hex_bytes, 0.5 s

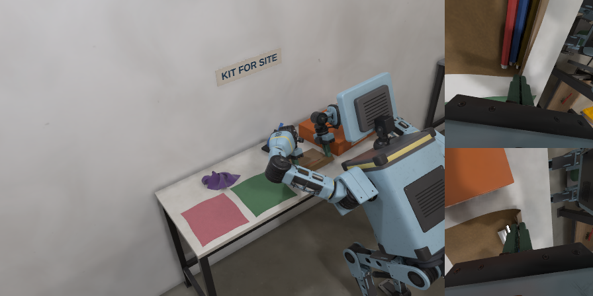R 423 1161 1522, 19 93 -32, 47 -37 -80, 5. L 239 1162 1421, 18 93 -31, 47 -36 -81, 2. Base. Camera 1213, -7 56 82, 99 13 0

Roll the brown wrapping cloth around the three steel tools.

8056BE82C6B0800801F0F7FB6B682F6987F6813FFF800800800
